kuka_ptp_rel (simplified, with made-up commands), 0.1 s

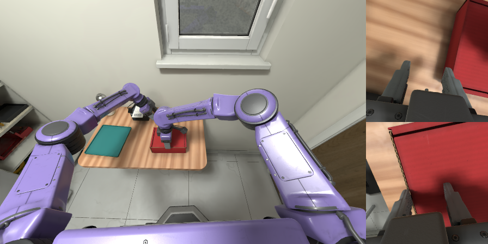R joints 106 -4 54 78 -43 -70 0, 484 63 78, 1 0 -100, 100 -4 0, 54. L joints 87 26 79 52 -33 -80 -49, 651 134 109, 0 -49 -87, -100 -2 1, 55. Torso joints 723. Base. Camera 126 -3 675, 64 -3 -77, -4 -100 0

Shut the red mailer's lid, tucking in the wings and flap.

R: PTP_REL {A1 1.84, A2 1.26, A3 -0.03, A4 1.68, A5 1.13, A6 -0.03, A7 2.27}
L: PTP_REL {A1 0.65, A2 4.96, A3 -0.98, A4 6.01, A5 -0.47, A6 6.11, A7 5.57}
